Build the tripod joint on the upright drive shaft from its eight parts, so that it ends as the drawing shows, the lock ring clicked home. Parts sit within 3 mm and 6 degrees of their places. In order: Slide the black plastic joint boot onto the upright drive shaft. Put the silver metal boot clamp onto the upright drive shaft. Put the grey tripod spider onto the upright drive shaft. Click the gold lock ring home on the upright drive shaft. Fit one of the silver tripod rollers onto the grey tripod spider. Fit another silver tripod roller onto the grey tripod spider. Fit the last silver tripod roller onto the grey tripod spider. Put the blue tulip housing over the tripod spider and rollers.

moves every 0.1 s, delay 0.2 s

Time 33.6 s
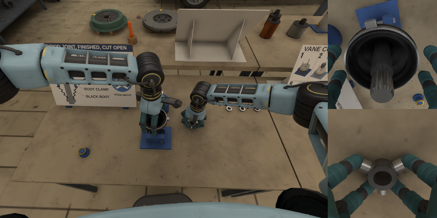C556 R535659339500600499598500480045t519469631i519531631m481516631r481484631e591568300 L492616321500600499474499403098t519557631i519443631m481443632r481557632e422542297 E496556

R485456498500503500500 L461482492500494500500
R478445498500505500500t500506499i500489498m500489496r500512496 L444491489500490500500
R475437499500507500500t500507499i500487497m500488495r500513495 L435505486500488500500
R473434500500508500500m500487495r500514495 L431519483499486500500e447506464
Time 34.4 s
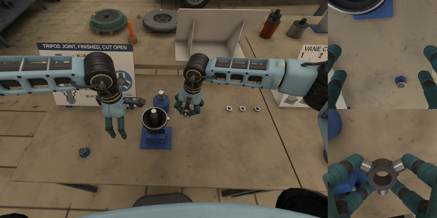C556 R524627339499600501595501470044t519470631i519530631m481516631r481484631e591555304 L463614315501600500493500400098t519557631i519443631m481443632r481557632e396541282 E496556

R461446475500508500500 L439543483500486501500
R456454469500508500500 L439543484500486501500
R453464465500508500500e464482510 L440543484500487501500
R452475463499507500500e460485509 L442541485500488501500
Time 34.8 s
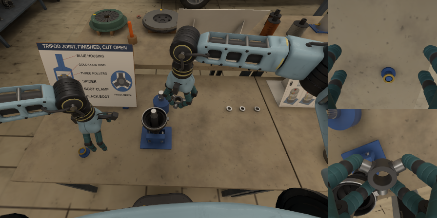C556 R513606333500600501592500461044t519470631i519530631m481516631r481484631e585547307 L441629309501600500510499401098t519557631i519443631m481443632r481557632e383547266 E496556

R457485466499506500500 L450535487500491501500
R467493473500505500500 L462526490500494501500
R479498482 L476516493
L489508496501498501500
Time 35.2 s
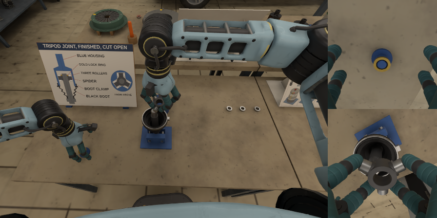C556 R496596322500600501588500453044t519470631i519530631m481516631r481484631e572541310 L421644304501600499525499403098t519557631i519443631m481443632r481557632e378552253 E496556

hold
R501499498499500501500
hold
hold
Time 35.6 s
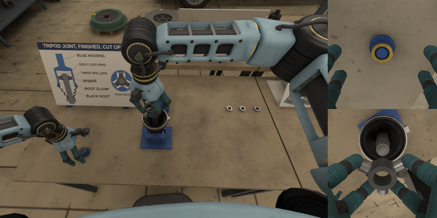C556 R491595317501600501587500451044t519470631i519530631m481516631r481484631e567541311 L415648303500600500528500404098t519557631i519443631m481443632r481557632e377553249 E496556

hold
hold
R502500499 L503498500
hold
hold
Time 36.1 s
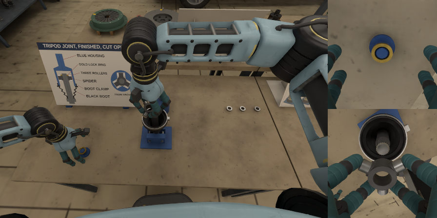C556 R491595317500600500587500451044t519470631i519530631m481516631r481484631e567541311 L415648302500600500528500404098t519557631i519443631m481443632r481557632e377553249 E496556

hold
hold
R503501502 L501500499t500489500i500511500m500511500r500490500
R504503504 L501501499
R507507508499500501500 L501502499t500489500i500511500m500510500r500490500
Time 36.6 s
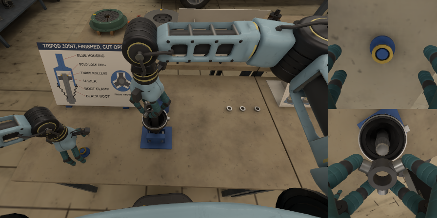C556 R491596317500600500587500451044t519470631i519530631m481516631r481484631e567541311 L415648303500600500528500404097t519557631i519443631m481444632r481557632e377553250 E496556

R508510511498500501500 L501503499t500489499i500511499m500510499r500490499
R508512510 L501504499t500489500i500511500m500510500r500490500
R506512507499500501500 L501504499t500488500i500511500m500511500r500490500
R503514503 L501504499t500488500i500512500m500512500r500489500
